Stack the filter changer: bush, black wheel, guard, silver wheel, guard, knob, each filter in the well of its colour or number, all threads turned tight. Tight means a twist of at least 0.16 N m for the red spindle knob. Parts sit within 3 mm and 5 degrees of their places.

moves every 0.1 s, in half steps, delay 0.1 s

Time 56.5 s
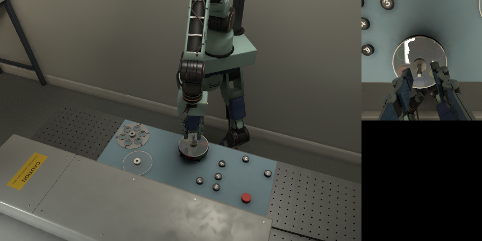C547 R504702432500600499401500511034e518584505

R434436523
R416466527
R407492532
R407516532
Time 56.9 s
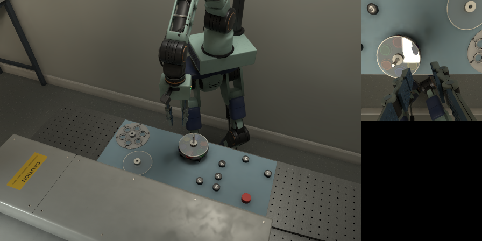C547 R487694438501600499401501510034e514582511

R405530532
R411540530
R415546529
R416550527
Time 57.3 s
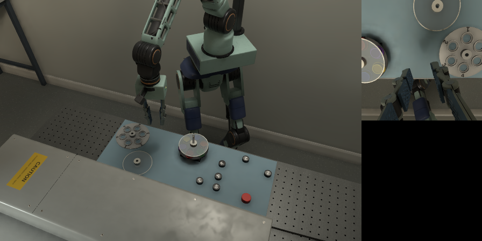C547 R467702445501600500401501510034e505586510

R418556526
R422562527
R428562525
R442558522
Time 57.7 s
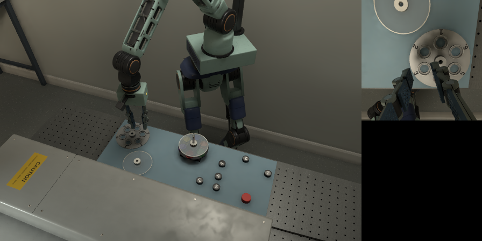C547 R450715450501600500401501510034e494593507

R458548514
R481528506
hold
hold
